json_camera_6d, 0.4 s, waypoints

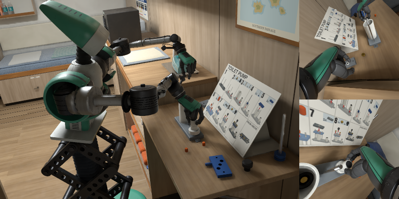R 207 99 1308, 10 90 43, 87 13 -48, 23, tips 12 26 124, 24 63 125, 6 63 125, -10 43 56, -22 42 51. L 211 -132 1594, 9 90 42, -55 -30 78, 11, tips 15 -28 124, 15 -66 126, 6 -44 74, -10 -40 66, -22 -39 60. Base. Camera 1550, -10 -90 -42
{"right": {"position": [0.207, 0.099, 1.308], "rotation": [0.484, -0.422, 0.767, 0.870, 0.132, -0.476], "gripper": 0.023, "thumb": [0.012, 0.026, 0.124], "index": [0.024, 0.063, 0.125], "middle": [0.006, 0.063, 0.125], "ring": [-0.010, 0.043, 0.056], "little": [-0.022, 0.042, 0.051]}, "left": {"position": [0.211, -0.132, 1.594], "rotation": [-0.828, 0.303, -0.471, -0.553, -0.305, 0.776], "gripper": 0.011, "thumb": [0.015, -0.028, 0.124], "index": [0.015, -0.066, 0.126], "middle": [0.006, -0.044, 0.074], "ring": [-0.010, -0.040, 0.066], "little": [-0.022, -0.039, 0.060]}, "base": [0.000, 0.000, 0.000]}

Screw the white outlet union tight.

{"right": {"position": [0.207, 0.100, 1.308], "rotation": [0.475, -0.422, 0.772, 0.875, 0.131, -0.466], "gripper": 0.008, "thumb": [0.020, 0.039, 0.122], "index": [0.023, 0.059, 0.123], "middle": [0.006, 0.058, 0.123], "ring": [-0.010, 0.043, 0.056], "little": [-0.021, 0.041, 0.051]}, "left": {"position": [0.211, -0.132, 1.594], "rotation": [-0.828, 0.302, -0.471, -0.553, -0.305, 0.776], "gripper": 0.012, "thumb": [0.015, -0.028, 0.124], "index": [0.016, -0.065, 0.126], "middle": [0.006, -0.044, 0.074], "ring": [-0.010, -0.040, 0.065], "little": [-0.021, -0.039, 0.060]}, "base": [0.000, 0.000, 0.000]}
